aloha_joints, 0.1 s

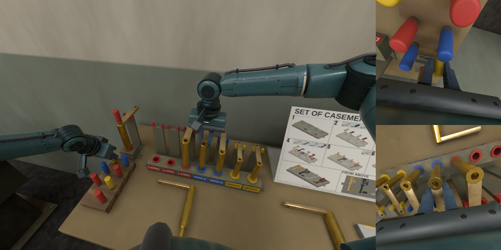R joints 101 32 -109 95 99 -76 83, 482 -135 178, -1 1 -100, 40 92 1, 20. L joints 92 45 -120 92 74 -39 35, 559 224 75, 40 -17 -90, 38 93 -1, 20. Torso joints 483. Base. Camera 114 -14 571, 76 -12 -64, -16 -99 0
[1.602, 0.793, -2.087, 1.614, 1.291, -0.681, 0.613, 0.18, 1.762, 0.566, -1.899, 1.654, 1.726, -1.331, 1.448, 0.18, 0.483, 0.000, 0.000, 0.000]

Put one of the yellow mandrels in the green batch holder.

[1.603, 0.794, -2.087, 1.616, 1.290, -0.681, 0.614, 0.00, 1.751, 0.567, -1.901, 1.657, 1.717, -1.322, 1.451, 0.00, 0.483, 0.000, 0.000, 0.000]
